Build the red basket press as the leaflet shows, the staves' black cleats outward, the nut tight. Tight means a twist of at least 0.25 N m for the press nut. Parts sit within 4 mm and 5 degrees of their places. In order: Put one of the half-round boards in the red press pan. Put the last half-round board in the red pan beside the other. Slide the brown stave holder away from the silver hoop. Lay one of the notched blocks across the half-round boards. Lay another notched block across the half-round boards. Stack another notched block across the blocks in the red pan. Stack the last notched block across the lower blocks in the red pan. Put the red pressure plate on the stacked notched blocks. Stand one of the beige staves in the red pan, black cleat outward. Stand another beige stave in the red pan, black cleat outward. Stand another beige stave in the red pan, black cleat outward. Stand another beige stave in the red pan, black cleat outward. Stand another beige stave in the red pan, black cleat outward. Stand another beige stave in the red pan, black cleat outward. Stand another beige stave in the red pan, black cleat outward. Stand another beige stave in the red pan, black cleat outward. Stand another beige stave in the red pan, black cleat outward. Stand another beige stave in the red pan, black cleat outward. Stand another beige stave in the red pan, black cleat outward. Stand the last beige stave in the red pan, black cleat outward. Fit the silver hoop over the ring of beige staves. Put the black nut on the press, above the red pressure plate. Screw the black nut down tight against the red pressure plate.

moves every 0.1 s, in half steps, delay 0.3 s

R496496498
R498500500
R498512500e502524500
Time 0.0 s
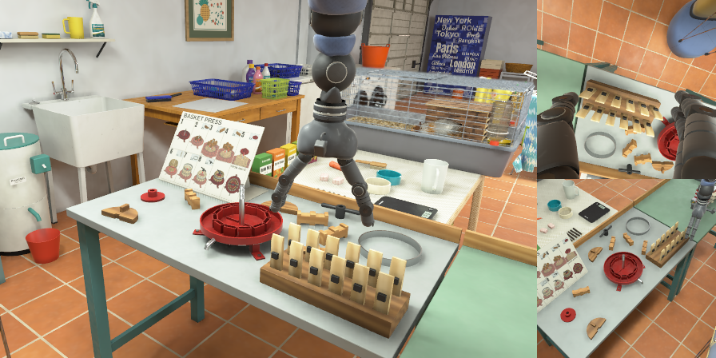C520 R528584439500600501406499535152t500408677i515590678m485590678e511422360

R496528500e502538500
R496540498e502550500
R498548498e504556500
R496552498e506562501
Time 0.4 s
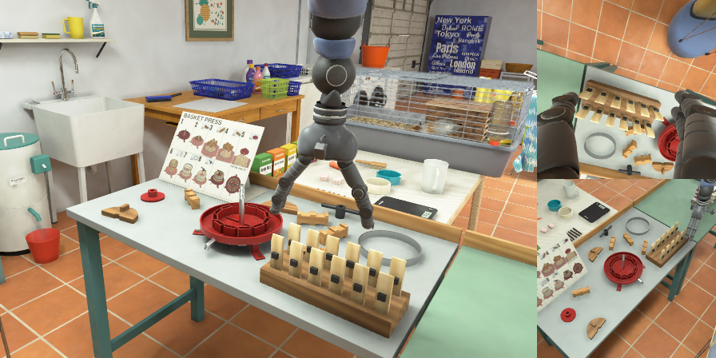C520 R528586439499600501406499535152t500408677i515590678m485590678e511423360

R496544500e504554500
R498540500e502552500
R496542500e502552500
R496540498e502552498
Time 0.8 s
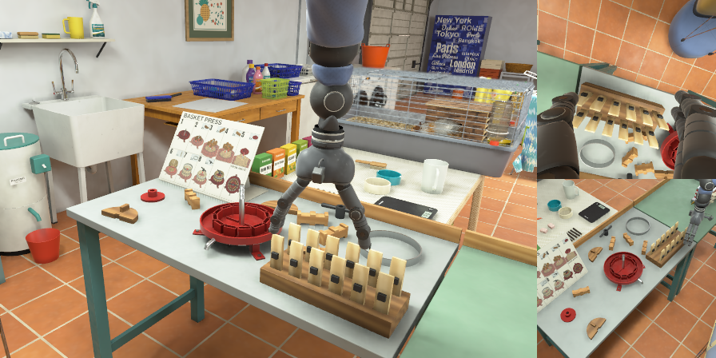C520 R528597439499600501406499535152t500408677i515590678m485590678e511434360

R498536498e502548498
R498536500e502546500
R496536500e502546500
R496526500e500538500
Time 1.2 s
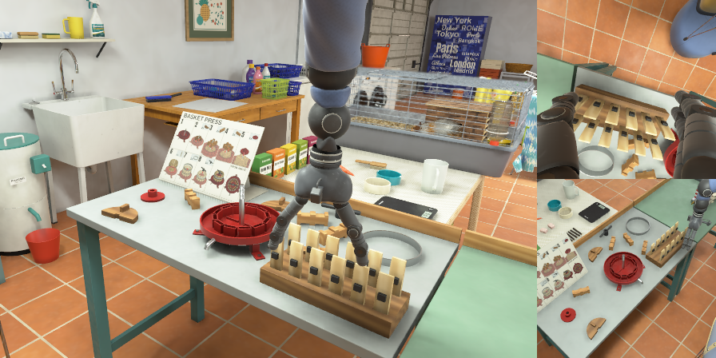C520 R528606439499600501406499535152t500408677i515590678m485590678e511443360

R498514500e498526500
R498502500e500514500
hold
hold
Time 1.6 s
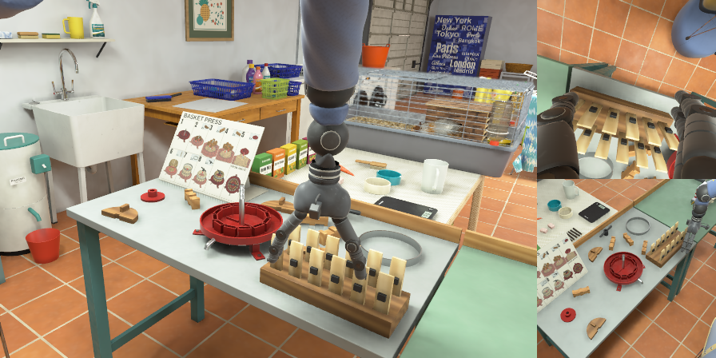C520 R528614439499600501406499535152t500408677i515590678m485590678e511451360

R496500498
hold
hold
hold
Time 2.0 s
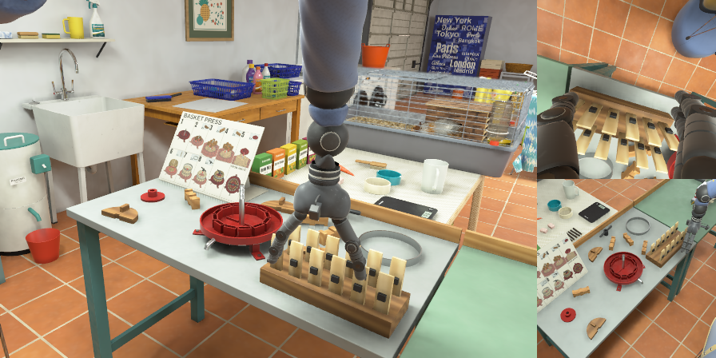C520 R528614439499600501406499535152t500408677i515590678m485590678e511452360

R498498500
R500498502502502500500
R502498502
R504498502502502498500e503516492
R504498502502502498500e503518488
R504500502502504500500
R504500502502504500500
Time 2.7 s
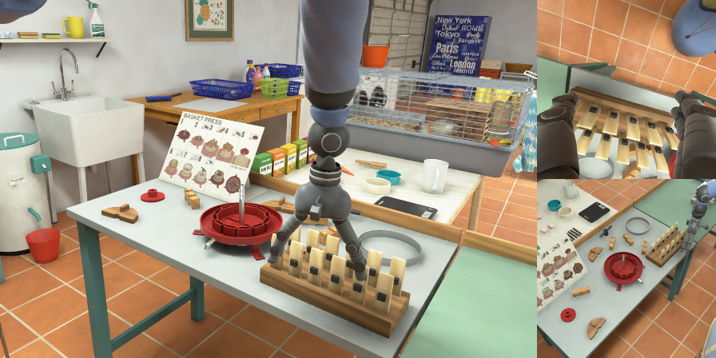C520 R528614439499600501407499536152t500408677i515590678m485590678e511452360

R504502504502504500500e505520492
R505500507504504500500e503524488
R507502507504506500500e503524488
R510502505504506500500e503522488
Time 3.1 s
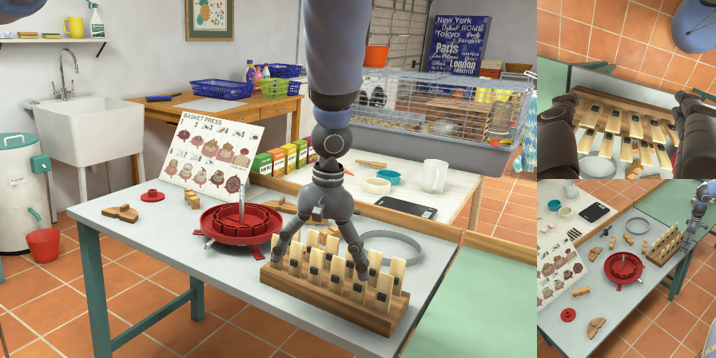C520 R530614440499600503407498538152t500408677i515590678m485590678e511454359

R511500507504506500500e505528490
R511502509504506500500e505528489
R509504511504506498500e505528490
R511504511506508499500e503528490
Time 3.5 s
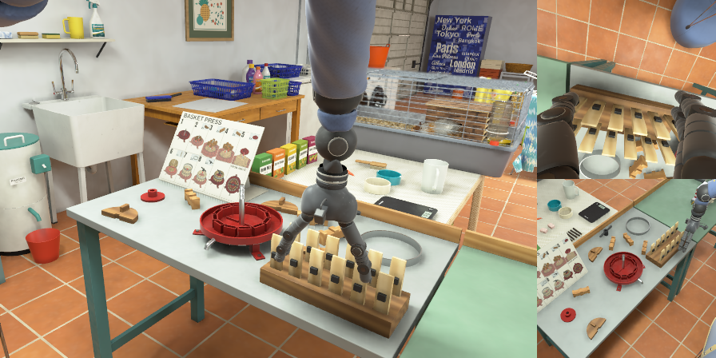C520 R532615442499600506409497541152t500408677i515590678m485590678e511457356

R511504513506508501500e503530488
R511504513506508501500e505534490
R512504515506508501500e505534490
R514506516506508501500e505536490
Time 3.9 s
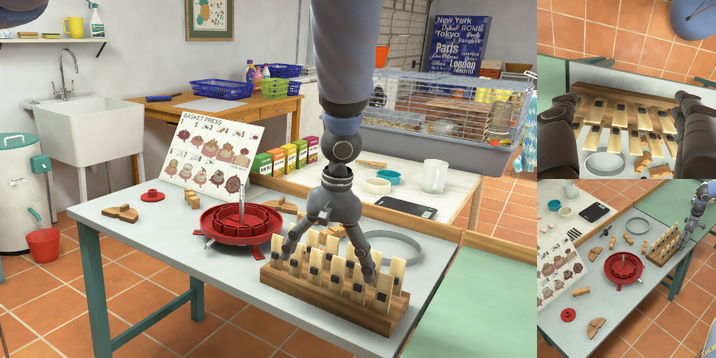C520 R535617444499600509411495546152t500408677i515590678m485590678e512462354

R512506517506508501500e505538490
R512504521506508501500e506536497
R512506521506508503500e506538497
R514506524508508503500e506540499
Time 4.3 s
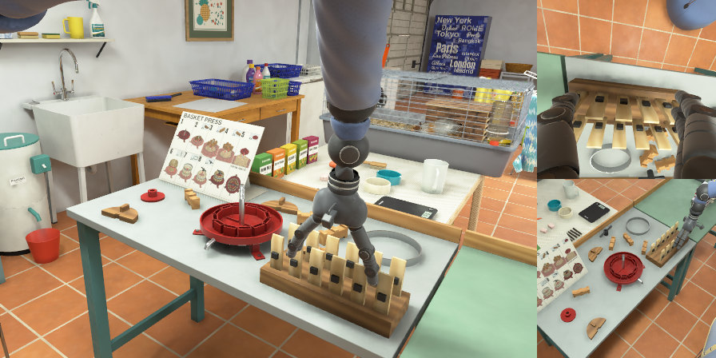C520 R538618448499599513414492551152t500408677i515590678m485590678e512468352

R513508526508508501500e506544499
R513506528508508501500e506540501
R512510534508508501500e508546505
R514512538506508501500e509552507
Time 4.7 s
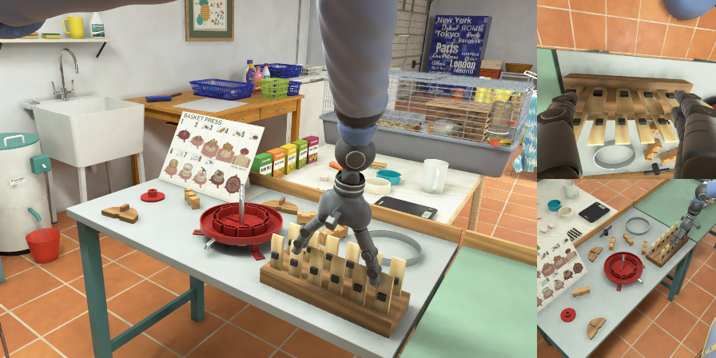C520 R541620453497598518417488555152t500408677i515590678m485590678e513475350

R516510542508508501500e509548511
R513508544510506503500e507544509
R512508541508506503500
R511506545508508501500
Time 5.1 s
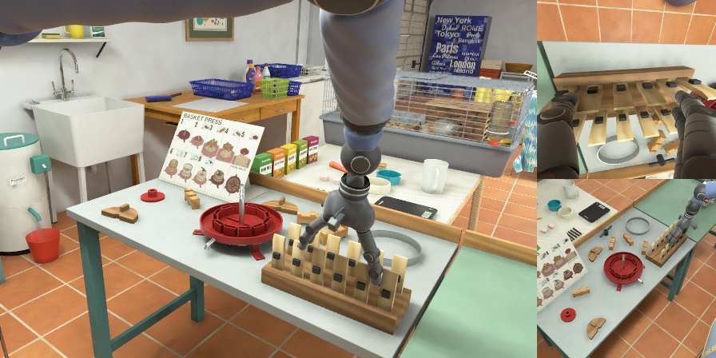C520 R544622459497597523422484560152t500407676i515591678m485591678e514482350

R513504548508510501500i500498501
R513504550508510501500
R513502552508510503500
R512500556508510503500i500497501
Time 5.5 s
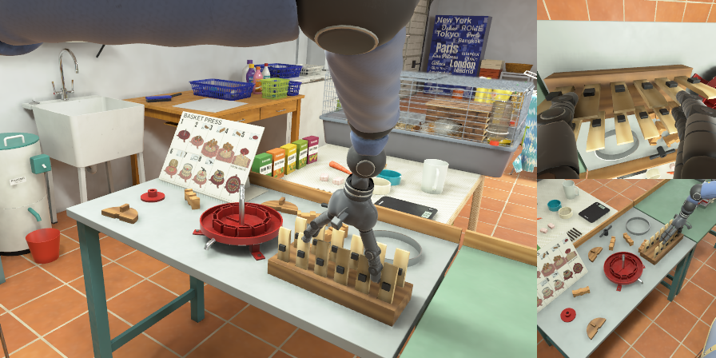C520 R547624468495596529425478562152t500408676i515592677m485591678e516490352

R514500560508512501500i500497501
R511498562506512501500e511542531
R509494561506510503500e510536535
R509490567508508503500e510534539
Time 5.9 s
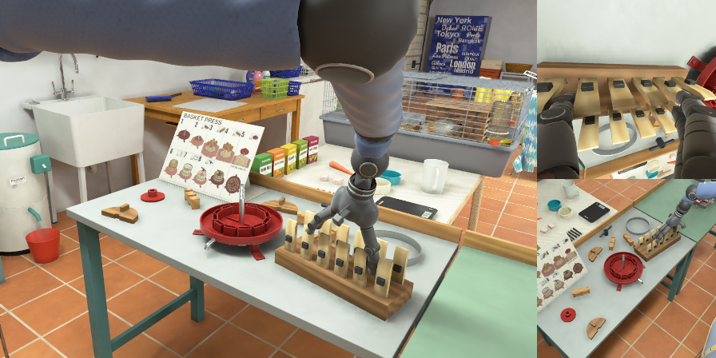C520 R550625478494594534429472564152t500408676i515591678m485591678e517498356

R510490574508510503500e511536545
R511486580508510503500e511534549
R513484580508510503500e509532549
R508484575506510501500i500498501e509526549
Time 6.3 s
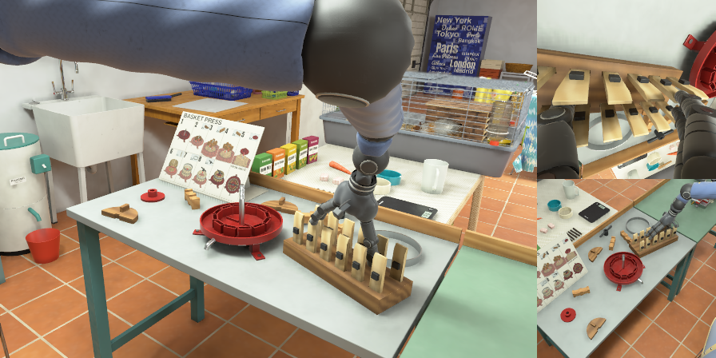C520 R552625490493592539432467566152t500408676i515590678m485591678e519504362

R505478569506508501500i500501500e507516545
R504470571508506501500e507516547
R504468577508504501500t500505502e508514555
R506468577508502501500t500506503e506514555
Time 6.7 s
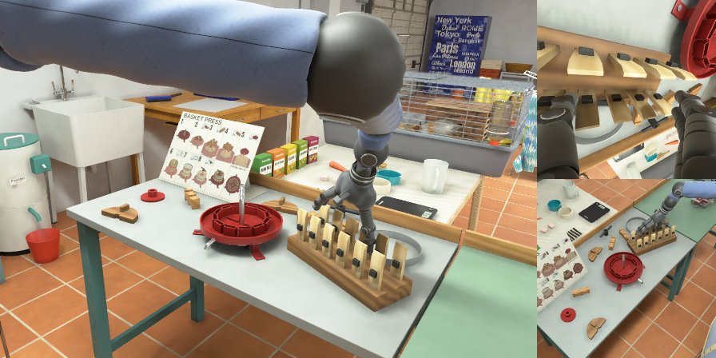C520 R554623507493590544437462568152t500407676i515589678m485591678e521510372

R506464579508502499500t500507503e506510555
R504462579508502499500t500508504e506506557
R500458578508500499500t500510504e506502559
R496458578508500501500t500511505e504504559
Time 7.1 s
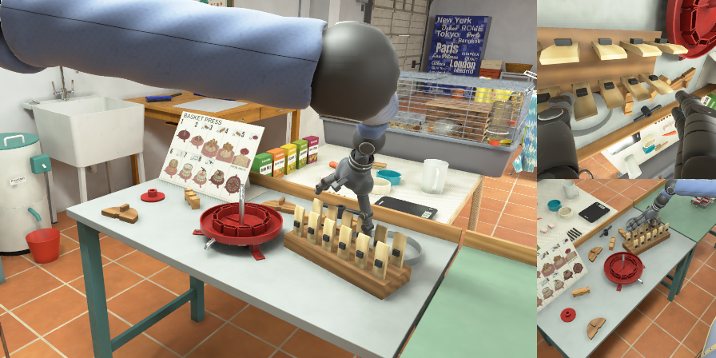C520 R556617522494588548440458569152t500403674i515591678m485591678e522512382

R487458583t500517507e505500569
R475466582504498502500t500519508e502494571
R476472574502496502500t500501500e500492570
R470480569500492502500t500495498e496494572
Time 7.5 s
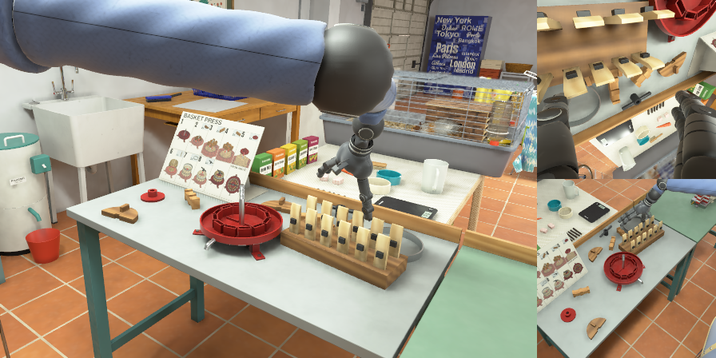C520 R559610537495586552441456568152t500398672i515591678m485591678e523512392

R459490566498488502500t500493498e497490582
R447496565496486504500e494488588
R439500564492484503500t500498499e490486595
R433504557490482501500e488484595
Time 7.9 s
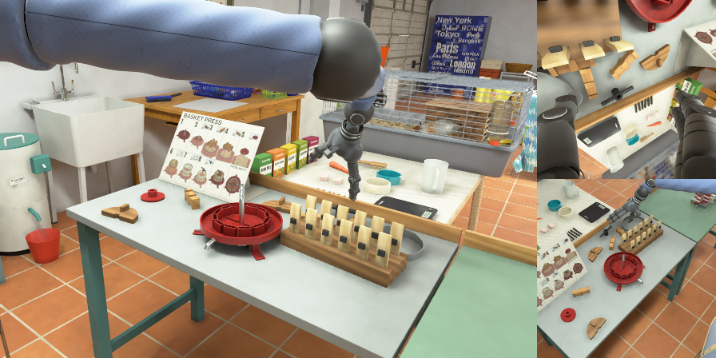C520 R553605555491585552440454565152t500412678i515591678m485591678e523510407

R432504551488480501500e483480597
R437502543488482501500e482478593
R444498538488482501500e478476590
R446496536488482499500e478472592
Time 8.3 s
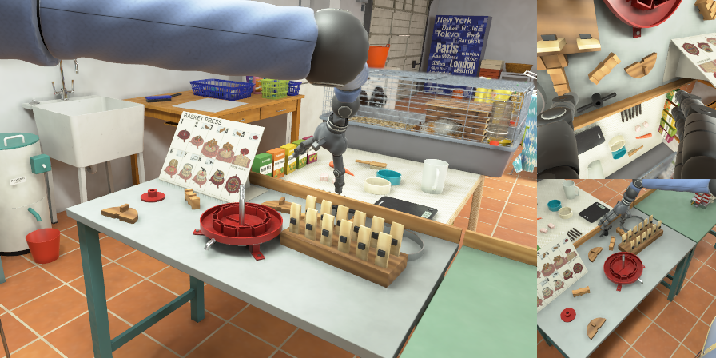C520 R541606567484587546433456560152t500408677i515591678m485591678e522506424

R452490533488484497500e475470586
R457486529488484497500e469470581
R463480526488486497500e471466579
R467478525489486495500e468468577
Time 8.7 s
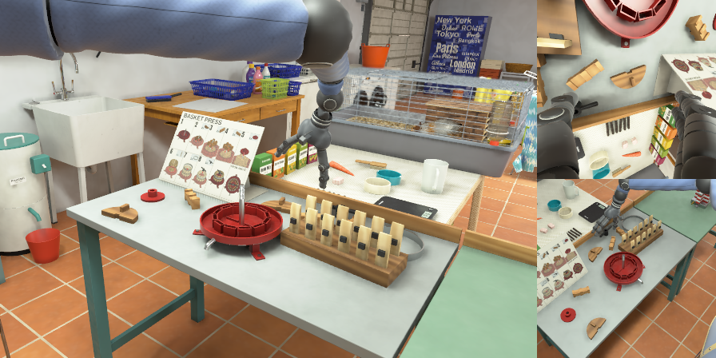C520 R529606576478591536425461554152t500408676i515591678m485591678e518500441

R473470523489488495500e468462573
R474470521489488495500e462462576
R478466520491488493500e460462572
R482462520491490493500e463464564
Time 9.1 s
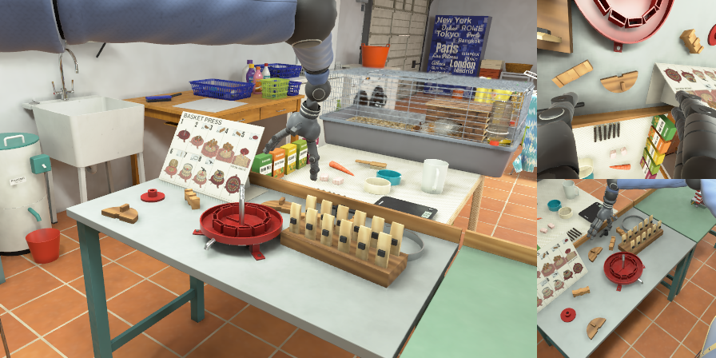C520 R521604582477594526419467548152t500408676i515591678m485591678e512492455

R486462517491492493500e461466562
R490458515491492493500e459466562
R491456513491492493500e460466556
R492454515493494491500e460464552
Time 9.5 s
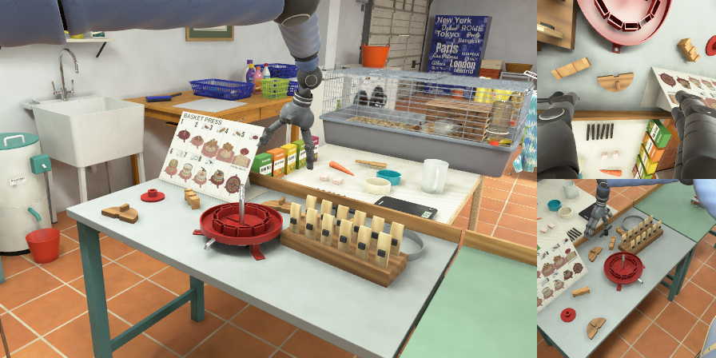C520 R517598586479596517414474543152t500408676i515591678m485591678e506483467

R495454513493494491500e460468550
R495454511493494491500e461472548
R495452511495496493500e461472546
R499454510495496493500e461474542
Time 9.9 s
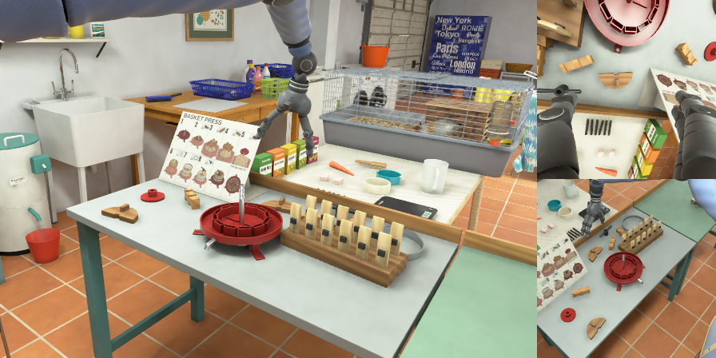C520 R516589590483598511410481540152t500408676i515591678m485591678e499473476

R499454508495496491500e464476538
R499454508495496491500e464478536
R499456506495498493500e464482536
R499458506497498494500e466482535
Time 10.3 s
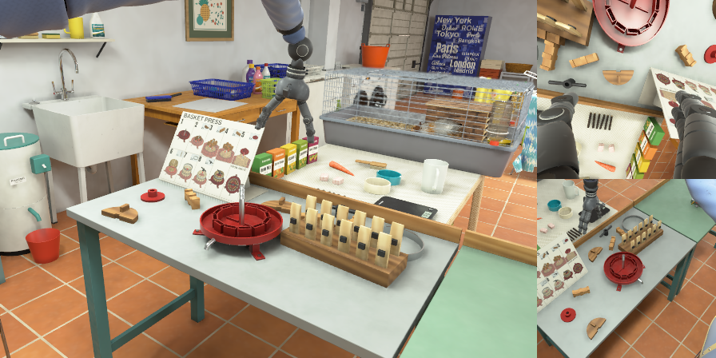C520 R516580592488599506408487537152t500408676i515591678m485591678e493465482

R499460506497498494500
R497460506497498494500
R498466504497500494500
R500468502
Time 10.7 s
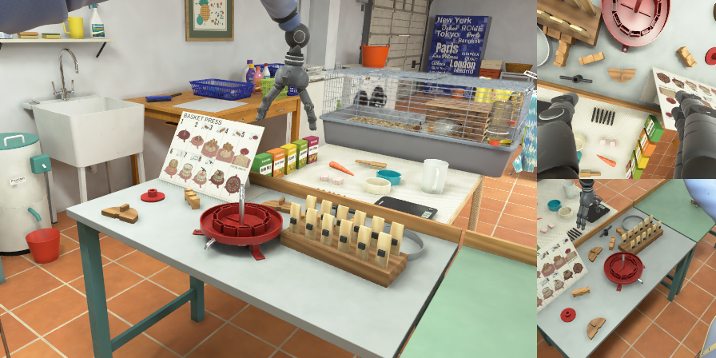C520 R517572594493600503407493536152t500408676i515591678m485591678e487458487

R498470502498498496500e475492523
R498472502498498496500
R496476502498500496500
R498482500
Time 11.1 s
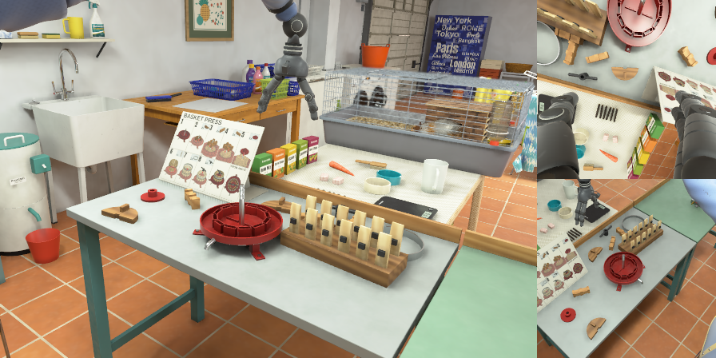C520 R517565595497600501406497535152t500408676i515591678m485591678e483454489

R498486500
R498488500500500498500
hold
hold
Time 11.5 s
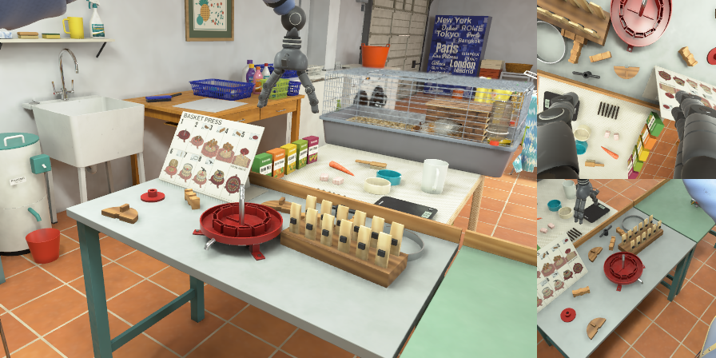C520 R517560596499600500406499535152t500408676i515591678m485591678e480451491

hold
hold
hold
R494494495
R492494495
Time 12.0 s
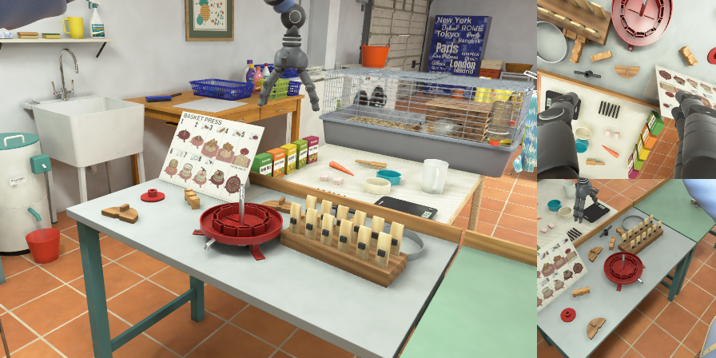C520 R517559596500600500406500535152t500408676i515591678m485591678e480450491

R494494495
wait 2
R496504498t500502500i500498500m500498500
R496516498t500511500i500490500m500490500
R496544498t500513500i500488500m500488500e508552517
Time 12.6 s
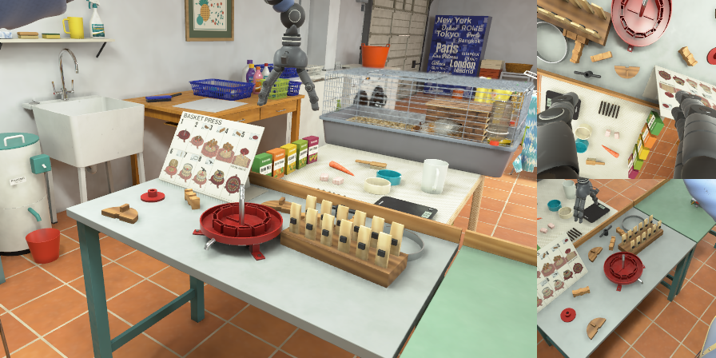C520 R517559596500600500406500535152t500408676i515591678m485591678e480450490

R496572498t500512500i500489500m500489500e518578518
R496602496t500509500i500490500m500489500e520592518
R498616496500500500500t500506500i500489500m500489500
R496626498t500505500i500490500m500489500e512602517
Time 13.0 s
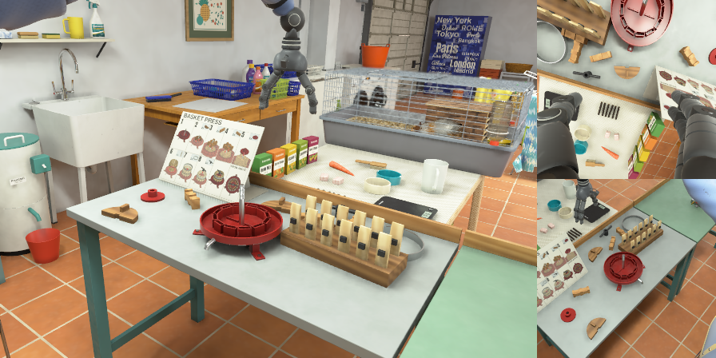C520 R517563596500600500406500534143t500417677i515582679m485582678e481453491

R496624498t500505500i500490500m500489500e506606523
R496628496t500507500i500490500m500489500
R496624498t500508500i500489500m500489500e494606521
R496622498t500508500i500489500m500489500e490608521
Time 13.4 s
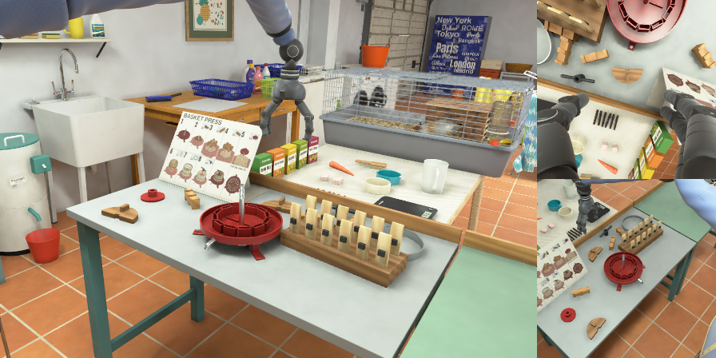C520 R517587596500600500406500535120t500426677i515569679m485569678e486471493

R498620496t500508500i500489500m500489500
R498606496t500508500i500489500m500488500
R496582498t500509500i500489500m500488500
R494548499t500509500i500488500m500488500
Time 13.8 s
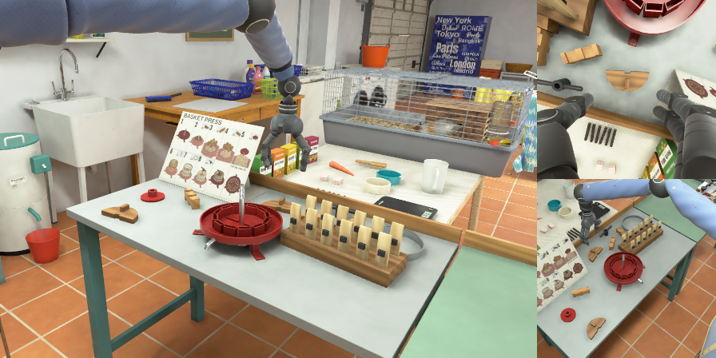C520 R517615596499600499406500535100t500435677i515557679m485556678e486491496

R496522498t500509500i500488500m500488500
R498504498t500510500i500487500m500488500
Rt500511500i500488500m500489500
Rt500512500i500494500m500494500
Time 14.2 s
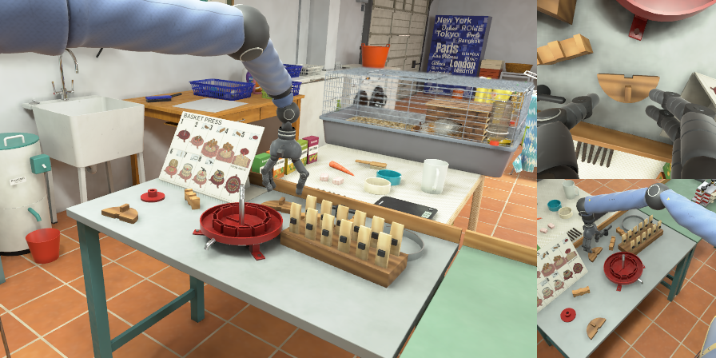C520 R517634596499600499406500535077t500445677i515545679m485543678e483504498

Rt500512500i500495500m500496500
R496496498t500512500
Rt500504499i500495499m500496499
Rt500513496i500488497m500489497
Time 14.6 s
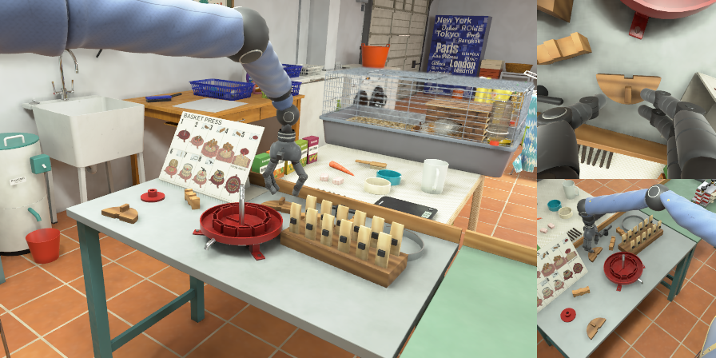C520 R517635596500600500406500535051t500457677i515531679m485530678e483505498

Rt500504499i500497499m500498499
Rt500511497i500494498m500494498
R496502498500498500500t500498502i500506501m500506501
R494510497
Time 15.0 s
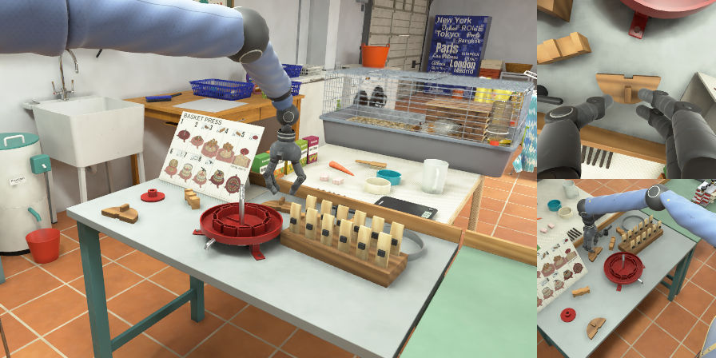C520 R517635596500600500406500535036t500468676i515526678m485526677e483505498

R494514497
R496514498m500503501
R496516498
R496520498
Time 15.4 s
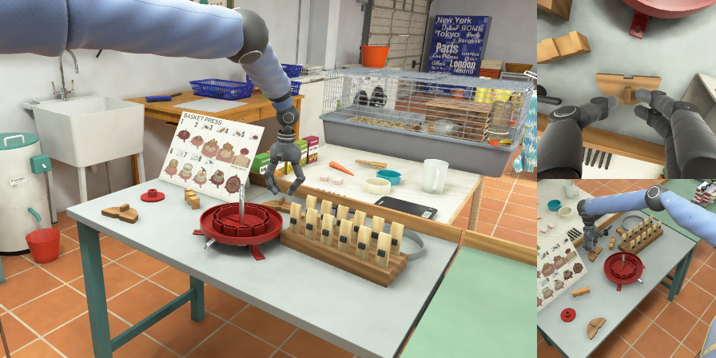C520 R517636596499600500406499534031t500472676i515526677m485526677e483506499

R496518498
R496514498
R496506498
hold
